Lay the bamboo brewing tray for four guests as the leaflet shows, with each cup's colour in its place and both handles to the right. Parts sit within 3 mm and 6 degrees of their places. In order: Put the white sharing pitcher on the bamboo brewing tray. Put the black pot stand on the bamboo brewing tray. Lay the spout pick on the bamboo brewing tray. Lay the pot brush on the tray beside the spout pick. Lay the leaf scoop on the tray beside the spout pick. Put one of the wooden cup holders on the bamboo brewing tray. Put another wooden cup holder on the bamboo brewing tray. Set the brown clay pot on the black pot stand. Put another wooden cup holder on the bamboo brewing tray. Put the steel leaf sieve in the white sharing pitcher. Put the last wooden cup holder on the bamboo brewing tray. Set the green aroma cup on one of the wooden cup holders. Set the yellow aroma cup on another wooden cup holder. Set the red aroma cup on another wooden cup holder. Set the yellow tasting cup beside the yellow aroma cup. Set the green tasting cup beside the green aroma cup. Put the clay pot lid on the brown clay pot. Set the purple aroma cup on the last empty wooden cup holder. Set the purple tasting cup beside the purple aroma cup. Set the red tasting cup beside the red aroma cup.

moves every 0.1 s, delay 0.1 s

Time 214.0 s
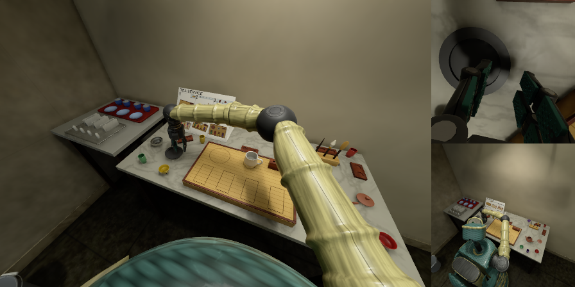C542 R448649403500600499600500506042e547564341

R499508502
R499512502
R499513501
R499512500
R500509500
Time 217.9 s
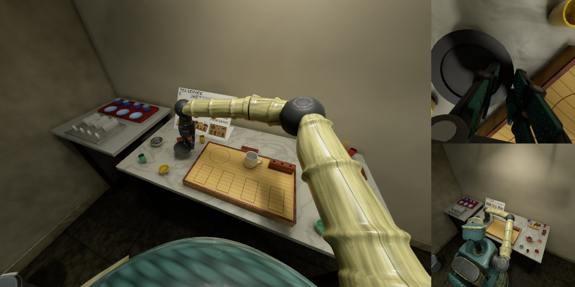C542 R466641401500600500600500506021e564557340

R563487489e559487487
R563491489e558490484
R563495489e555492482
R561499490e552496481
R553503491e544501483
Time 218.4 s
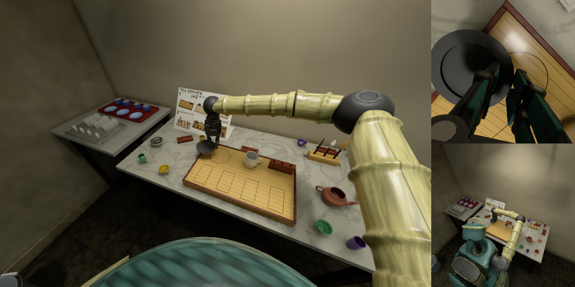C542 R501636396500600500600500506021e596549332

R543507493e535502485
R528510495e521503491
R514510497e509505497
R505506499
hold
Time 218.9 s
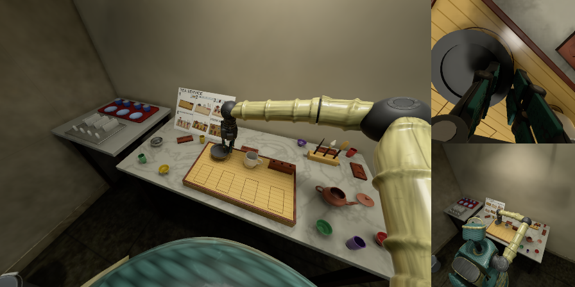C542 R517641393500600499600500505021e612550326

R500499500
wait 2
R499499500
R498499500
R498499499
hold
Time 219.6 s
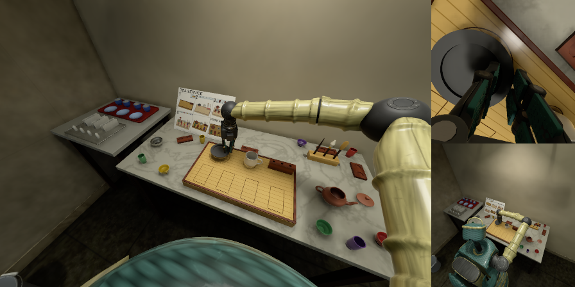C542 R517641393500600499600500506021e612551326

hold
hold
R499504500
R499508499
R499509499
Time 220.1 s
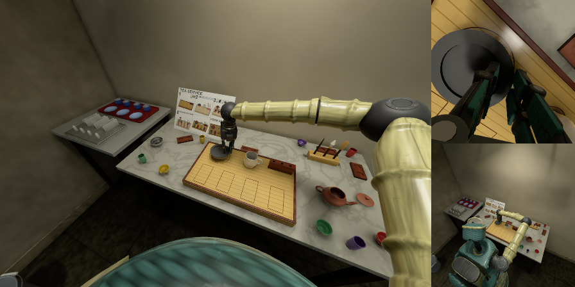C542 R517642393500600499600500506021e612551326

R500508499
R500506499
R500505500e501506501
hold
R500500500
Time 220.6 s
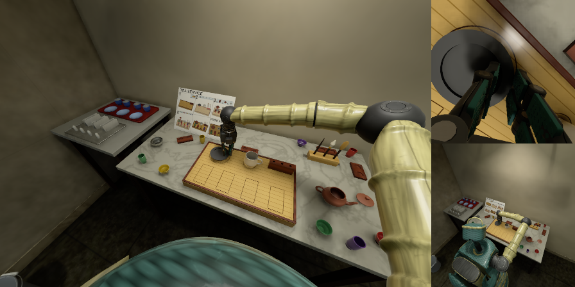C542 R517647392500600499600500506021e611553327

hold
hold
R500500500500500500514
hold
hold
hold
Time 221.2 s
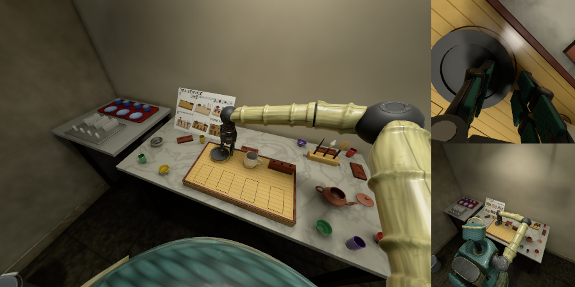C542 R517647393500600499600500506035e611554327

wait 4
R500500499
hold
hold
hold
R501493500
R503486500
R510479501500499500500e509491493
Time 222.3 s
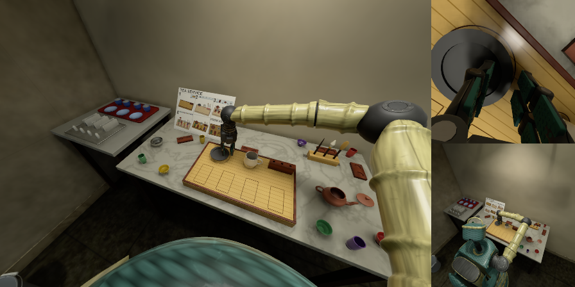C542 R517645392500600499600500505036e612553326

R520475501500497500500e516490489
R534472502500496500500e525488483
R545470502500495500500e531488478
R551471502500494500500e533490476
R553473503499493500488e532491475
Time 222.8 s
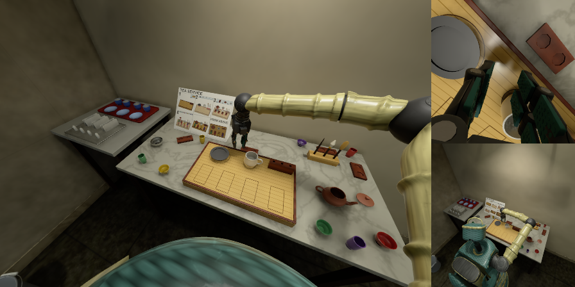C542 R534630394500600500599500513036e622547319

R554474504499493500500e530492475
R553475504500494500500e528494475
R555476503500494500500e527496475
R556479503500493499500e525496475
R557482503500493499500e523497476
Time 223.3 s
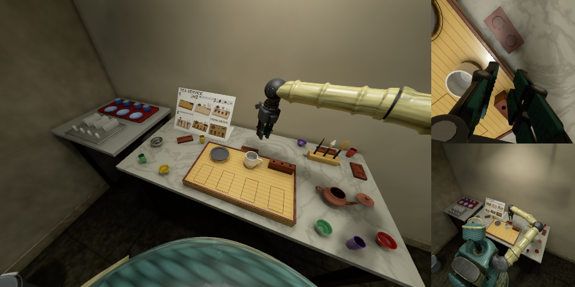C542 R565616396499600500597501525024e639543305

R558485503499493499500e521500478
R558488504499493500500e520502479
R559492504500494500500e519503479
R559495503500494499500e518505480
R559497503500493499500e516507482
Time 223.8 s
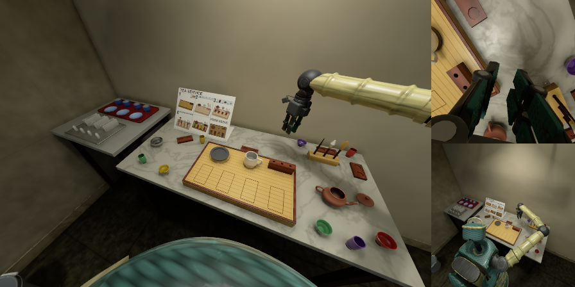C542 R598609398499600499593501538024e652543292

R558500504500493499500e513507485
R558503504500493499500e512508486
R557504504500494500500e510507489
R555504504500494500500e509509490
R547506503501495499500e507508493
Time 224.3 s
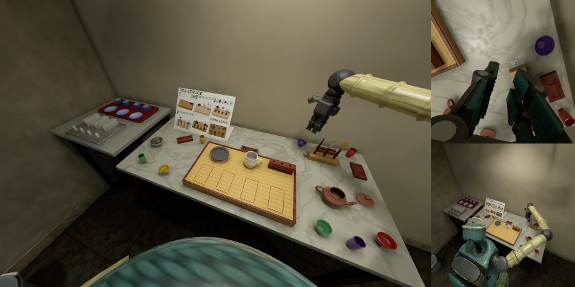C542 R630611400499600499587502549024e659548284

R537509502501496499500e505507496
R523510501e503506499
R511510501500499499500e502506498
R503506500
R500501500
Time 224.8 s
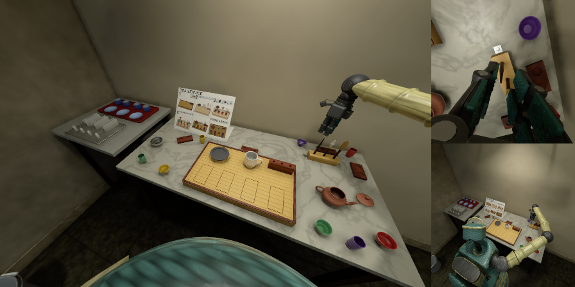C542 R645616401499600499584501554024e661552282

hold
R498499501
R498501501
R499506501
R500512500
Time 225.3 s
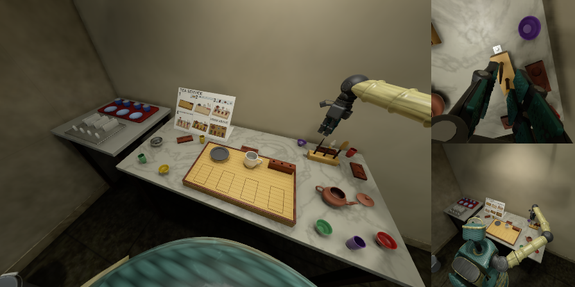C542 R645616401500600499584501554024e661552282

R500521500
R499530500e502514502
R499536501e502518502
R500537501e502517501
R500530500e501513502
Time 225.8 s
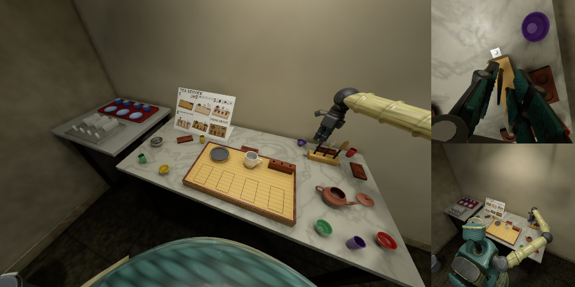C542 R645631401500600499584501554024e662558283

R499522499e501510501
R499515499
R499510500
R499505500
hold
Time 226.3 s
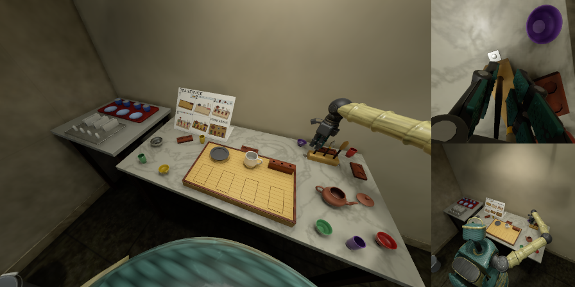C542 R645641401500600499584501554024e662563284

R500500500
hold
R499500500500500500476
hold
hold
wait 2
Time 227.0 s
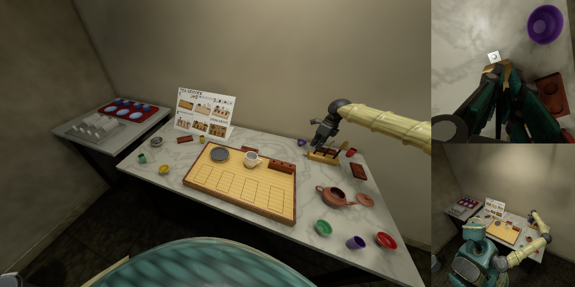C542 R645642401500600499584501554009e662563284

hold
R500493500
R500487500
R499481499
R499477499e500492499
R498475500e500492498
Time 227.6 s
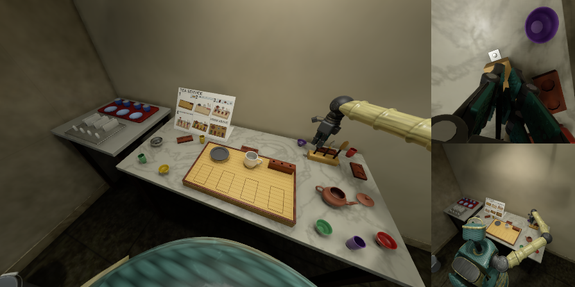C542 R645637401500600499584501554009e662561283

R495476498e500490497
R485475493500501500500e501486494
R473474487500502500500e502485492
R461475481500503500500e503486491
R453478478499504500500e502486491
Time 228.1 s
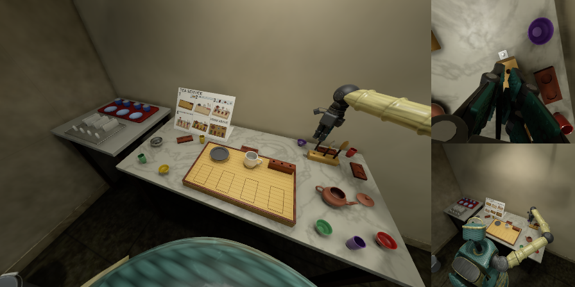C542 R638623398500600500585500553009e663554280

R449483476499504500500e501487493
R448486475499504501500e500488495
R447490474499505501500e499489497
R446494475499505501500e498491499
R447499476499504501500e496493503
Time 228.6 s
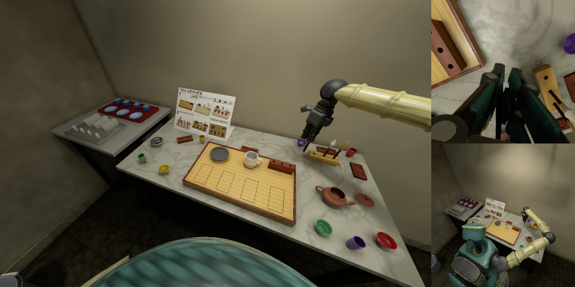C542 R611614384501600500589499546009e664547276

R450502477499504501500e495494505
R457505480e495496506
R466509484500502500500e496500507
R477511490
R488511496499501501500
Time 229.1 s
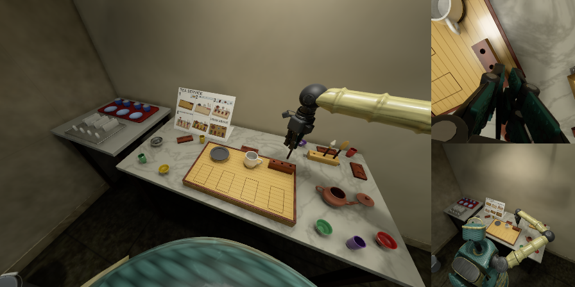C542 R587615373501600500592499540009e661544279

R495506498
hold
hold
hold
R500501501
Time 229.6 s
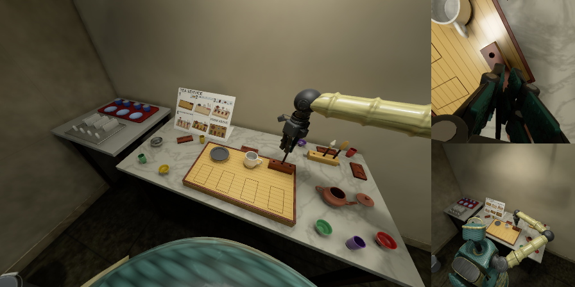C542 R584618371500600499592501539009e661545280

R500503501
R500504500
R500504499501500500500
R499505499
R499505500
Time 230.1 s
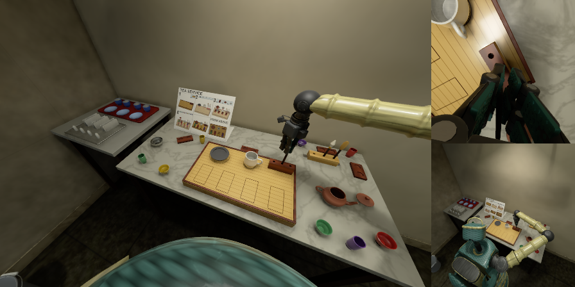C542 R584620371500600500592500539009e661545280

R500505501
R500505500
R500505499
R500505500
R499505500
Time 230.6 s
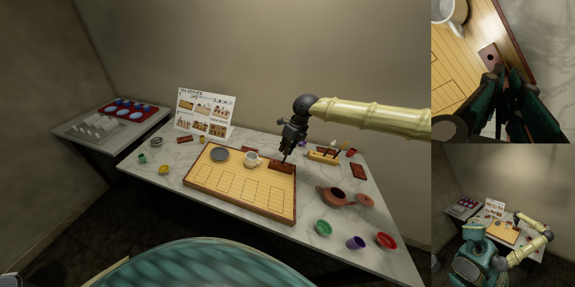C542 R584623371500600500592500539009e661546280

R499505500
R499505500e500505502
R500505500e501506501
R500505500
R500504500
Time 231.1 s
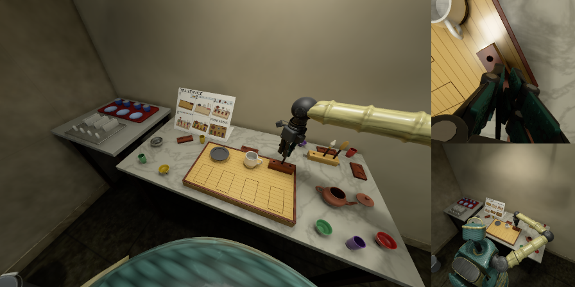C542 R584626371500600500592500539009e661548281

R499504500
R499505500
R500505500
R500505500
R499505500
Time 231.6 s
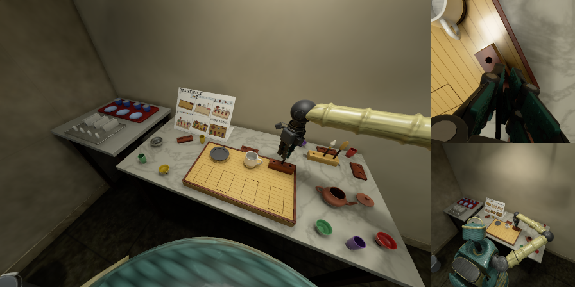C542 R584629371500600500592500539009e661549281

R499505500
R500505500
hold
hold
hold
